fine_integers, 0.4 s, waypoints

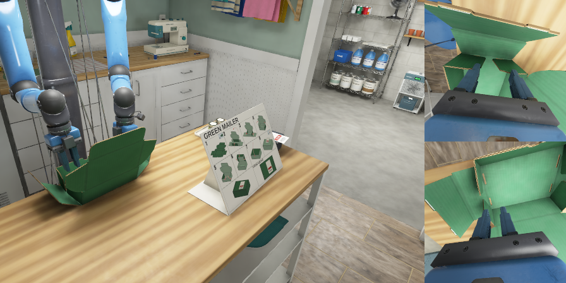R 481 -229 127, 13 6 -99, -1 100 6, 24. L 478 -17 88, 11 -10 -99, 99 3 11, 65. Base. Camera 1361 -560 711, -56 67 -48, 74 67 8
48107,-22857,12737,-103,30099,920,2444,47814,-1738,8768,20861,21432,26,6480,0,0,0

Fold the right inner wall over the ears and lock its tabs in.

46903,-32882,14457,203,28717,2835,2445,47462,-1718,7571,21081,21497,-257,6557,-3,2,4
